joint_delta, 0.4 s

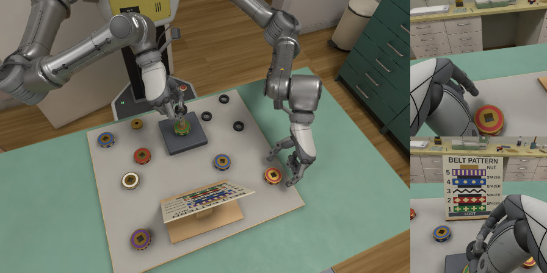R joints 72 39 -43 111 -136 97 -77, 626 -1 963, 21 45 -87, 91 -42 1, 20, tips 15 23 122, 18 70 124, 7 48 71, -11 45 63. L joints 59 45 -44 79 57 -56 61, 846 218 869, 9 -49 -87, -98 -18 0, 49, tips 11 -7 134, 16 -96 135, 7 -47 80, -11 -43 71. Torso joints 581. Base. Camera 1077 -111 1561, -49 20 -84, 34 94 3

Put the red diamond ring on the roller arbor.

R446494468512446463512485t499504499i501496499m500500500r500500500 L500500500500500500500501t500500500m500500500r500499500 B500500500
